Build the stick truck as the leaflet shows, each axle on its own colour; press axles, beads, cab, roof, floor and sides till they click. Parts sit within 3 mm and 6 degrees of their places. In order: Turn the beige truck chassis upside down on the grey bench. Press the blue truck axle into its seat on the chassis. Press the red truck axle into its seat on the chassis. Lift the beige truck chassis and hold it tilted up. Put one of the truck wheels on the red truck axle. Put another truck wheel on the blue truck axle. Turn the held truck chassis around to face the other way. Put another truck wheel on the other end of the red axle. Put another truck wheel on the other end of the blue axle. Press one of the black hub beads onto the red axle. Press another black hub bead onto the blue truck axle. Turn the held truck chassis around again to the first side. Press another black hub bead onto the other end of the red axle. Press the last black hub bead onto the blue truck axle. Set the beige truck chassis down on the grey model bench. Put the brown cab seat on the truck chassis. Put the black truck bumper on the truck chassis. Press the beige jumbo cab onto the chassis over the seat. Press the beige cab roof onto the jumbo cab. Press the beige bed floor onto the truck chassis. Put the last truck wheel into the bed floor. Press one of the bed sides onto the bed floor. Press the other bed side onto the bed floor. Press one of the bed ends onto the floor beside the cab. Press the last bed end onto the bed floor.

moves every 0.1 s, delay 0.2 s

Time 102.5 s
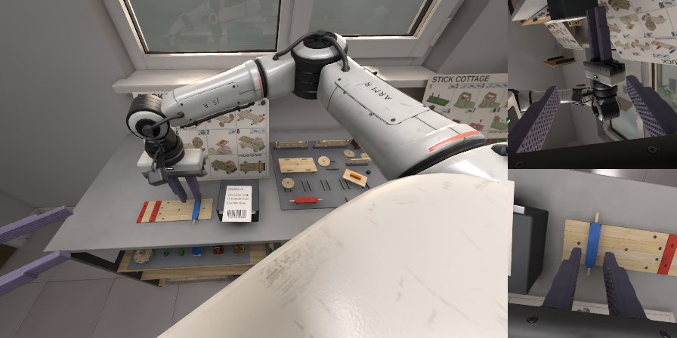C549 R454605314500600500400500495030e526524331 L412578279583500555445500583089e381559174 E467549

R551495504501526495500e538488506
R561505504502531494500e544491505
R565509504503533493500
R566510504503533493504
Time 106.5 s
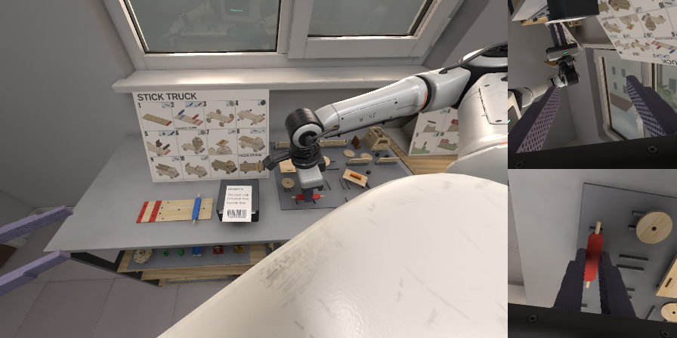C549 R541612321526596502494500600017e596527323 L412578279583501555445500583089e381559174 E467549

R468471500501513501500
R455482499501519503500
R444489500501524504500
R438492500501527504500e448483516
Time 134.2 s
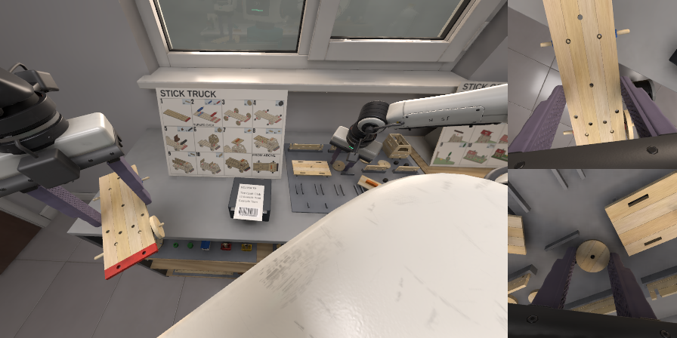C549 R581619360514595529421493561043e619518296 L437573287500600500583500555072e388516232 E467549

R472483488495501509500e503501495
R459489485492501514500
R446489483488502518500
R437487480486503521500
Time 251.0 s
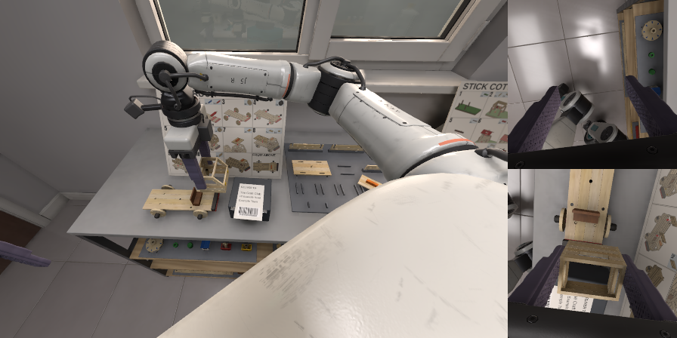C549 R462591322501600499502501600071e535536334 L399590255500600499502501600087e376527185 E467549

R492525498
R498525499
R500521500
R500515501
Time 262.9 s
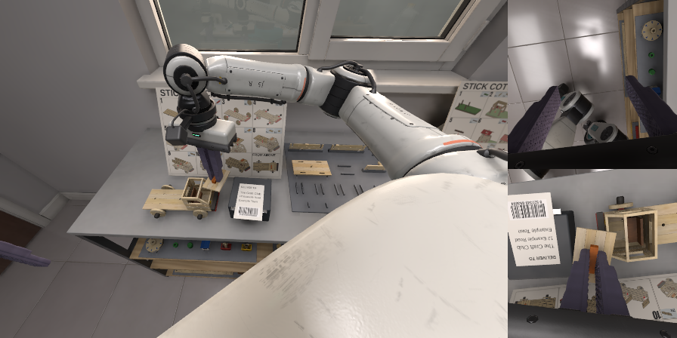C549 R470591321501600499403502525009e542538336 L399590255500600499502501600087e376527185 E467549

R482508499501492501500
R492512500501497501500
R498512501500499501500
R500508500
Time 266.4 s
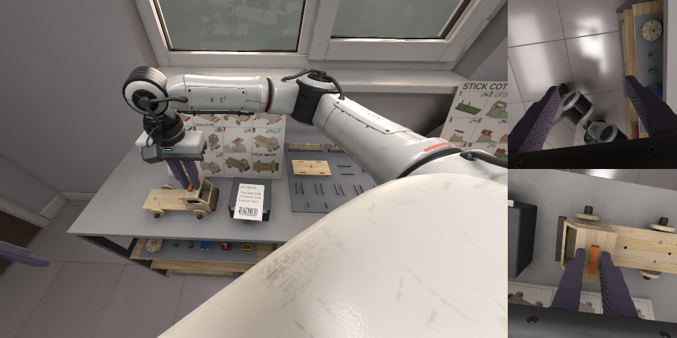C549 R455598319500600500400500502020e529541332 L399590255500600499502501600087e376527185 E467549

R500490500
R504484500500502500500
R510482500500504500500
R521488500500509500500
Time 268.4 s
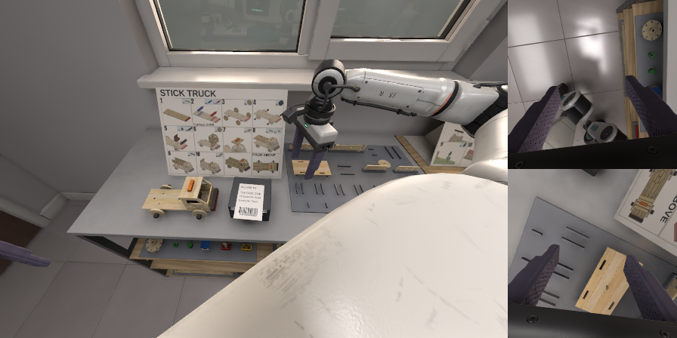C549 R540603344500600498476501597086e607538314 L399590255500600499502501600087e376527185 E467549

R532513522501514500500
R521514514501509500500
R511516508
R504514503500501499500
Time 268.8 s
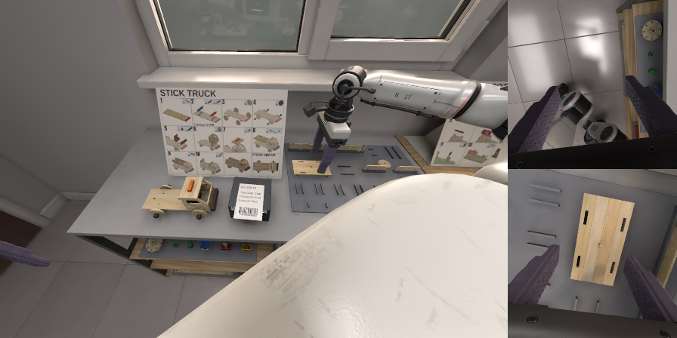C549 R556609355499600499501501600086e613536307 L399590255500600499502501600087e376527185 E467549

R501510501500501500500
R500506500
hold
R499500500
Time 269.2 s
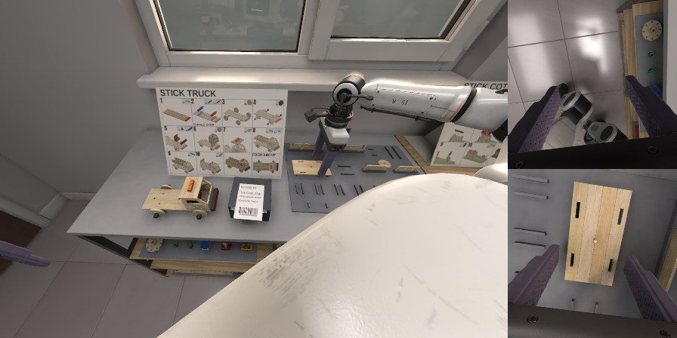C549 R558615356500600499503501600086e614536307 L399590255500600499502501600087e376527185 E467549

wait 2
R500502500
R499504500
R499508501
R499510501501500499500
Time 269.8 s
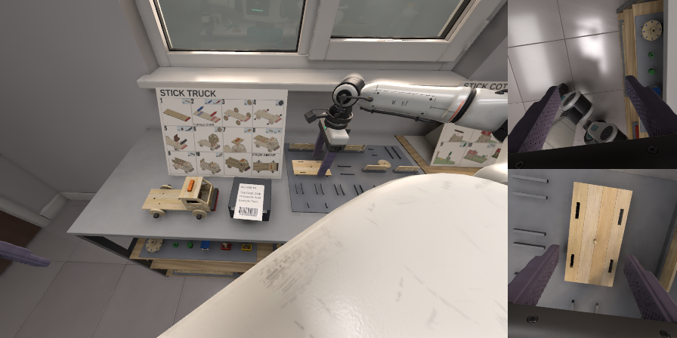C549 R558615356499600499503501600086e614536307 L399590255500600499502501600087e376527185 E467549

R499509500
R499506499
R500503500
hold
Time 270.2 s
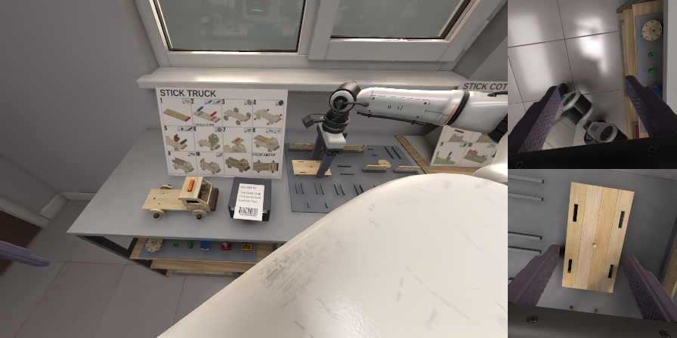C549 R558619357500600500503500600086e613537308 L399590255500600499502501600087e376527185 E467549

hold
R500500500500499500460
R500500500500500500460
R500500500500500500460
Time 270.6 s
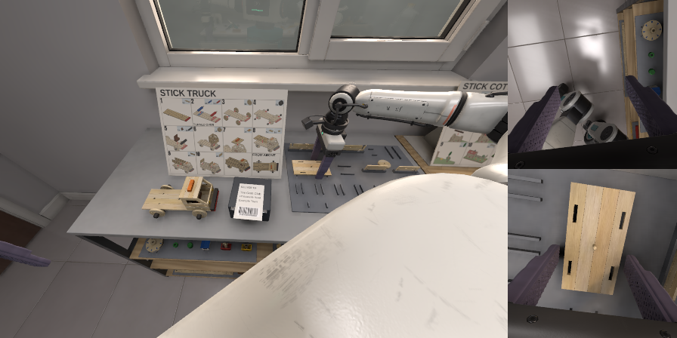C549 R558620357500600500503500600086e613537308 L399590255500600499502501600087e376527185 E467549

hold
hold
R500500500500500500460
R500500500500500500490
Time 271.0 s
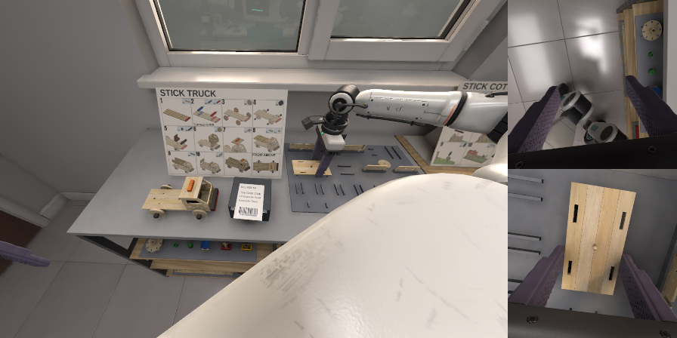C549 R558620357500600500503500600071e613537308 L399590255500600499502501600087e376527185 E467549

R500500500500500500490
R500500500500500500490
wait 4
R500493500
R500485500
R500476498
R499470494
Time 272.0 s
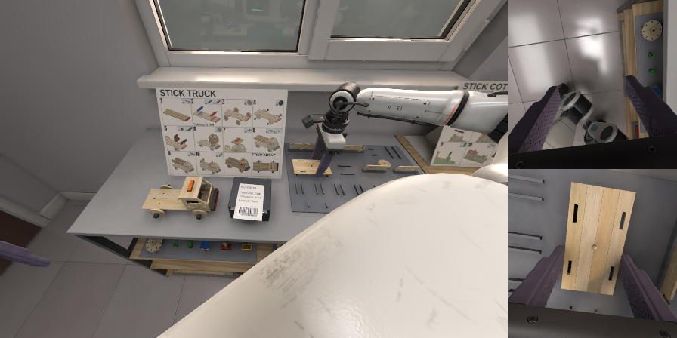C549 R558618357500600500503500600071e613537308 L399590255500600499502501600087e376527185 E467549

R496471485
R493475474
R488476463
R484477457
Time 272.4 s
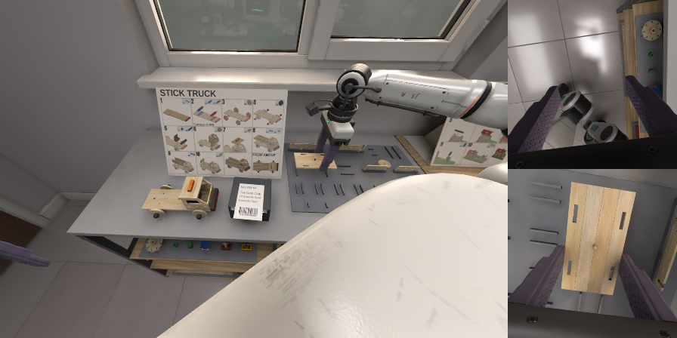C549 R556606352500600501502499600071e615535305 L399590255500600499502501600087e376527185 E467549

R475479459
R465482466
R454486476
R446489485e461510544 Le500500499
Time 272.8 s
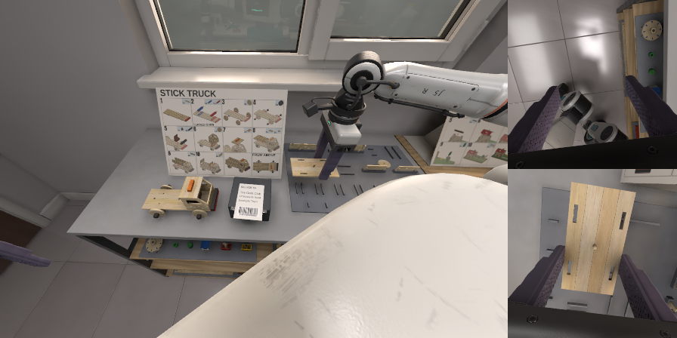C549 R548596335500600501503499600071e617533303 L398590255500600499502501600087e376527185 E467549

R441491491e450506547
R439492493
R438493493
R438492494
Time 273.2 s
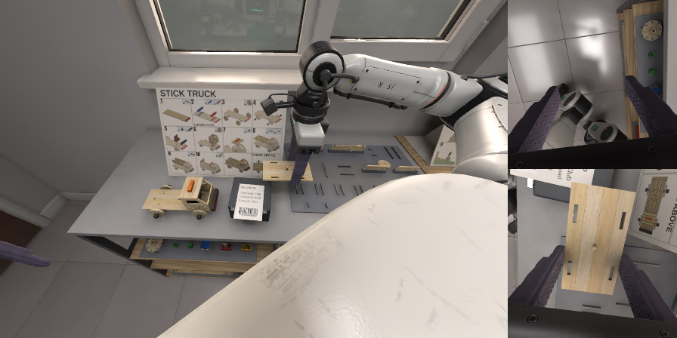C549 R524591328501600500503500600071e600537320 L399590255500600499502501600087e376527185 E467549

R438492494
R438492493500499502500e441487516
R438492493e442483510
R438491494e441490504
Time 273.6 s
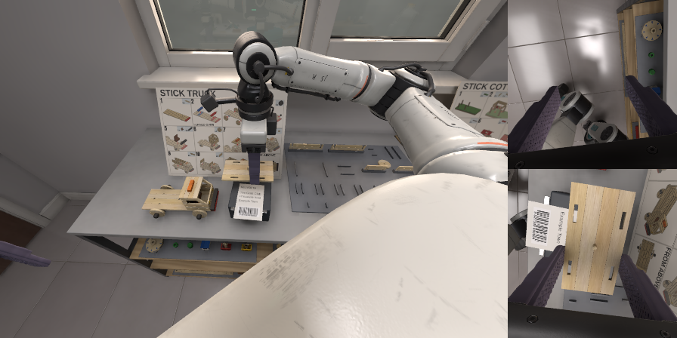C549 R496588325501600500503500600071e571539334 L399590255500600499502501600087e376527185 E467549

R438492494500500501500e440491499 Le500499499
R438492494e442481493
R438492494e445480488
R439492494
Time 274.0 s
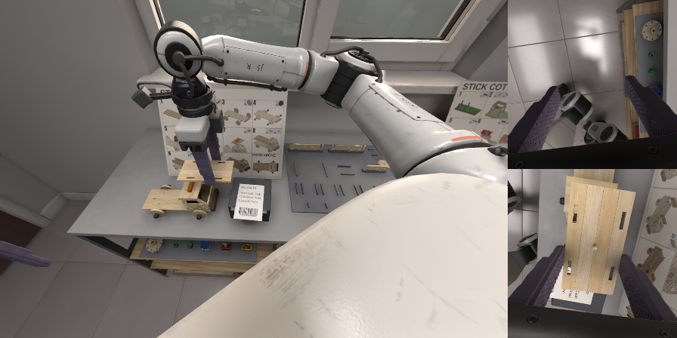C549 R469584321501600499502501600071e544533336 L399590255500600499502501600087e376527185 E467549

R444496495
R451502497
R464515499
R477529501
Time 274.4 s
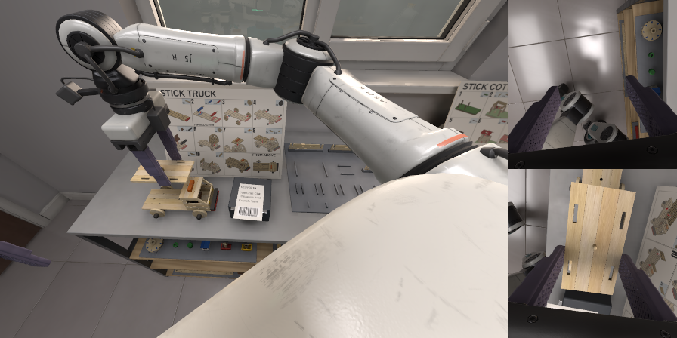C549 R444582318501600499502501600071e519526328 L399590255500600499502501600087e376527185 E467549

R489540503
R496544503
R500541502500499501500
R501535502
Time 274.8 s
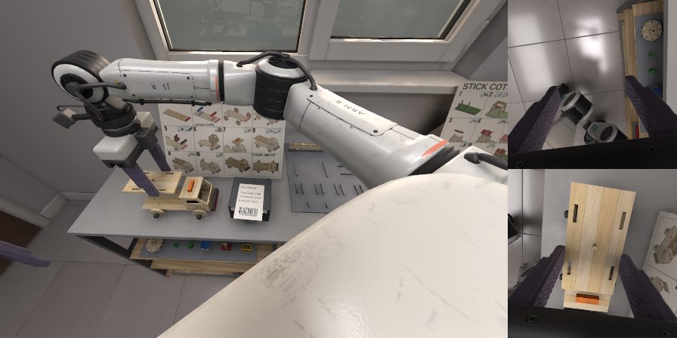C549 R435595318500600500502500600071e510531323 L399590255500600499502501600087e376527185 E467549

R500527501
R500521501
R500515500
R500509500
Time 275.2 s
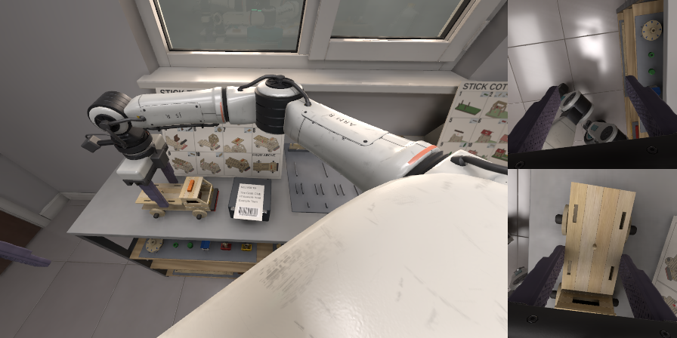C549 R435610319500600500501500600071e510539324 L399590255500600499502501600087e376527185 E467549

hold
hold
hold
hold
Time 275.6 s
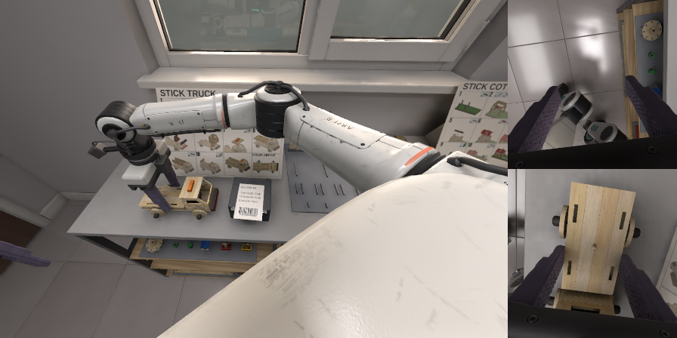C549 R435613319500600500501500600071e510542323 L399590255500600499502501600087e376527185 E467549

R499500500
hold
R499502500500500499500
R499503500
R500505500
R500505500
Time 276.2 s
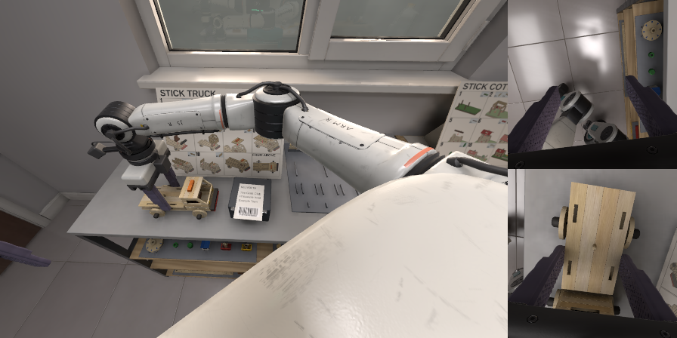C549 R435613319501600500501500600071e510542323 L399590255500600499502501600087e376527185 E467549

R500505500
R500505500
R500505500
R501508500
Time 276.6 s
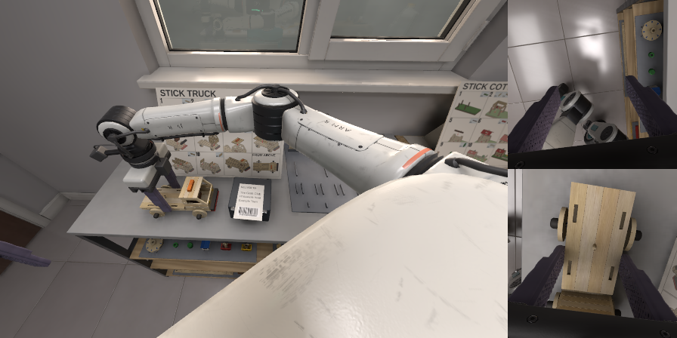C549 R434615319500600500501500600071e509543323 L399590255500600499502501600087e376527185 E467549

R501510500
R501512500
R501514500
R500500500500500500500
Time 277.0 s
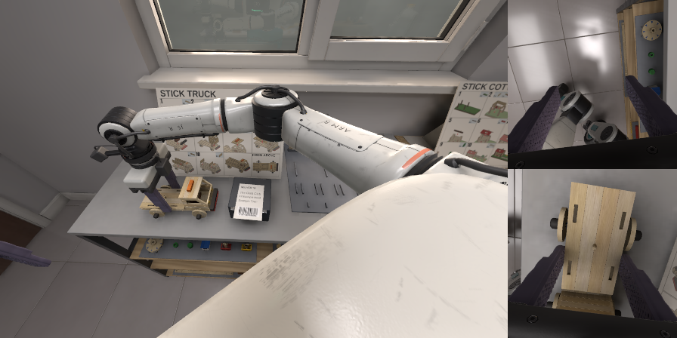C549 R434616319500600500501500600071e509543323 L398590255500600499502501600087e375527185 E467549

R501500500
hold
hold
hold
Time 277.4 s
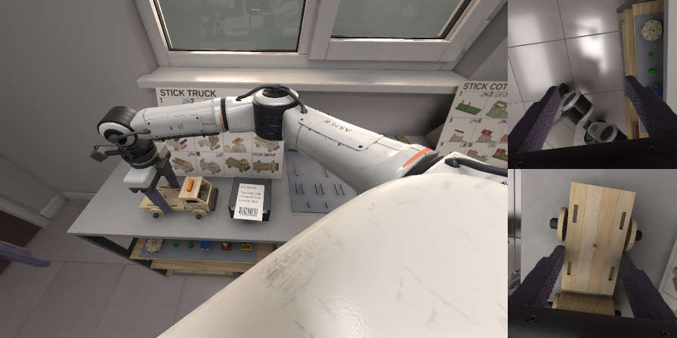C549 R434616319500600500501500600071e509543323 L399590255500600499502501600087e376527185 E467549

hold
R501501500500500500510
hold
hold
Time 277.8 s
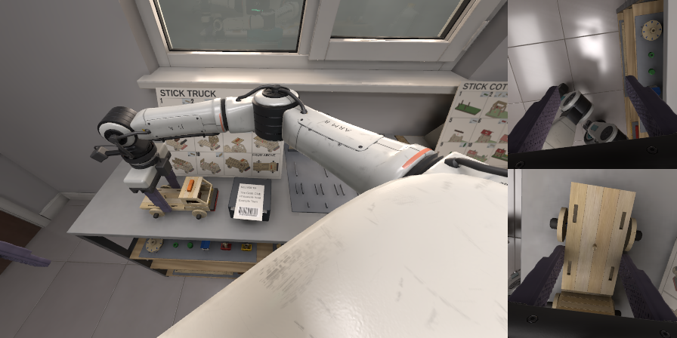C549 R434616319500600500501500600071e509543323 L398590255500600499502501600087e376527185 E467549

hold
R500497500
R500492500
R500483500
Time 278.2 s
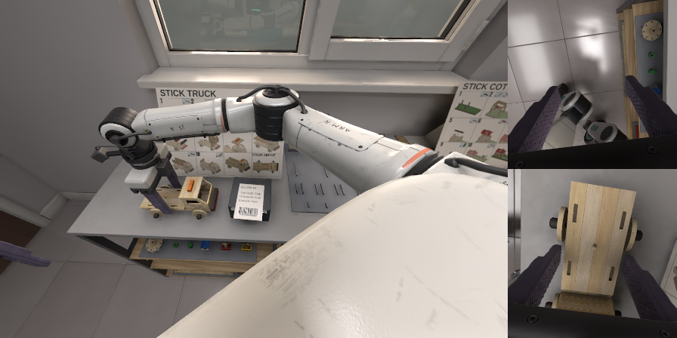C549 R435616319500600500501500600081e510543323 L399590255500600499502501600087e376527185 E467549

R500470500
R501459500500501499500
R505452501
R512455502500503500500
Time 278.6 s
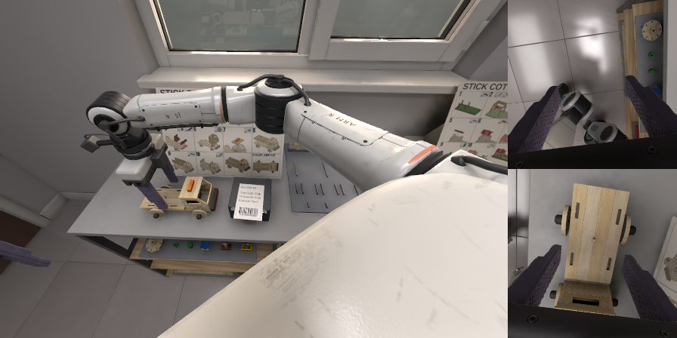C549 R435606319500600500502500600081e510539323 L399590255500600499502501600087e376527185 E467549

R524467505500506500500
R537481508499508500500
R549494512499510500500
R557504513499512499500
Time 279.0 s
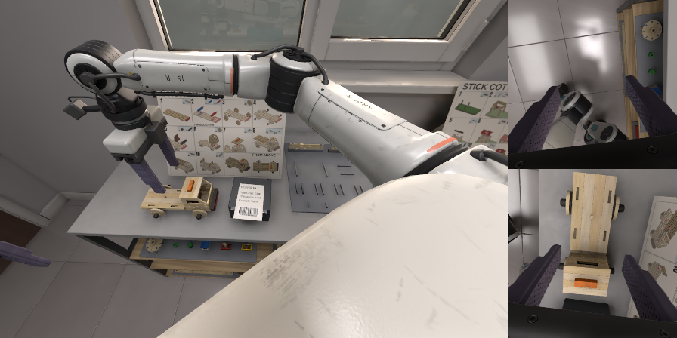C549 R443589321500600500508500600081e515530327 L399590255500600499502501600087e376527185 E467549

R561509513499513499500
R561509513500513499474
R561509513500513499500
R561509513499514499500
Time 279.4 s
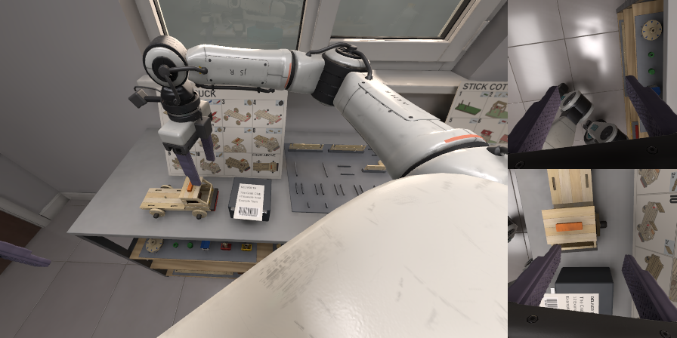C549 R468590327499600500526500597081e539531335 L399590255500600499502501600087e376527185 E467549

R562509514499514499500
R562510514499513499500
R561510513499513499500
R561509513499513499500
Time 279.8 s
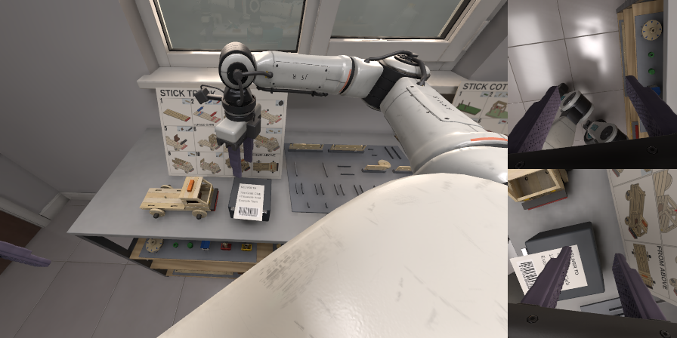C549 R494593333499600500545500589055e566534335 L399590255500600499502501600087e376527185 E467549

R561509513500513499500
R561508514500513499500
R560508514500513499500
R560508513500513499500
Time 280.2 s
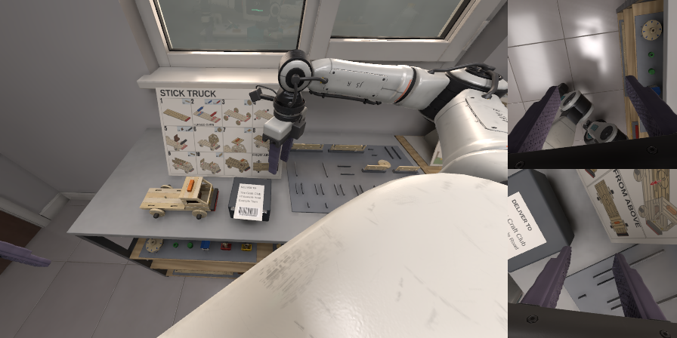C549 R521597339499600500562500578055e592536326 L399590255500600499502501600087e376527185 E467549

R561508513500513499500
R561508514500513500500
R560508513500513500500
R560508513500513499500
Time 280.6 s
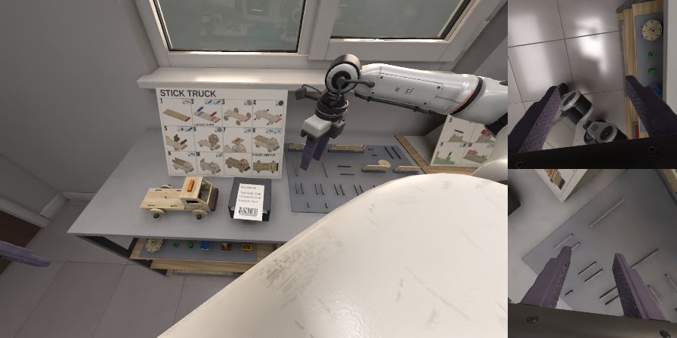C549 R548601345499600500577501564055e611535310 L399590255500600499502501600087e376527185 E467549

R560508514500513499500e517498472
R561508514500513499500e513500476
R560508513500513500500e510499479
R560508513500513500500e507498483
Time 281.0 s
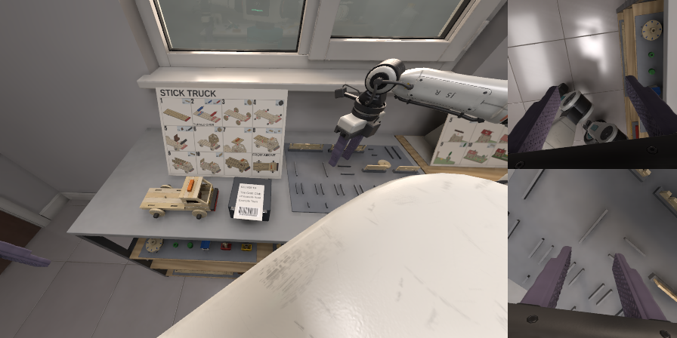C549 R575604352499600499588501548055e622533295 L399590255500600499502501600087e376527185 E467549

R560508514500513499500e505499488
R560508514501513499500e502499495
R559508513501513499500e501499498
R555508512500512499500e499501503
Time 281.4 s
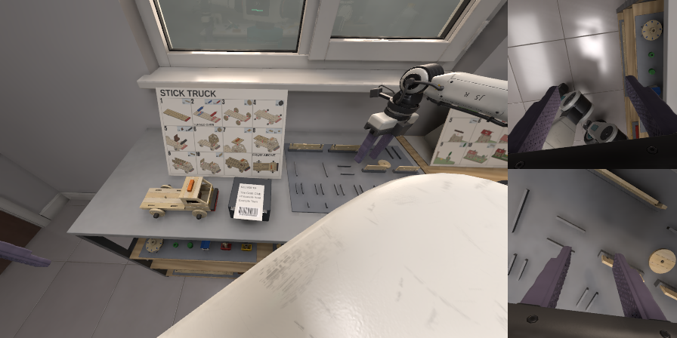C549 R601608358499600499596501529055e625533287 L399590255500600499502501600087e376527185 E467549

R544507511500510499500e497502508
R532509508501507499500
R519513505501504499500
R508515503
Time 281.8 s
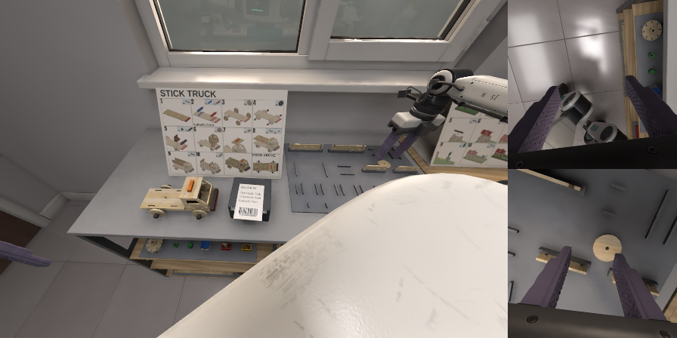C549 R624612363499600499599501512055e624533289 L399590255500600499502501600087e376527185 E467549

R502513502
R500508501
hold
hold
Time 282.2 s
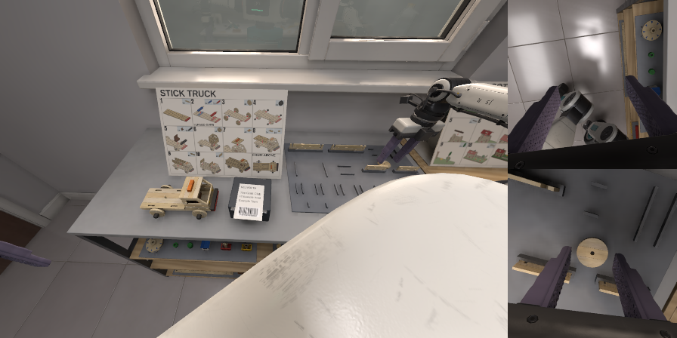C549 R627617364499600500599501510055e624533291 L399590255500600499502501600087e376527185 E467549

hold
R500502500
R500504500
R500507500
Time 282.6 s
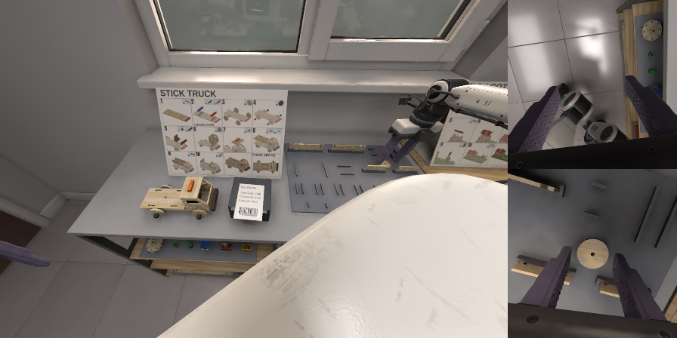C549 R627618364499600500599501510055e624533291 L399590255500600499502501600087e376527185 E467549

R500509501500500499500
R500508501
R500505501
R500502500
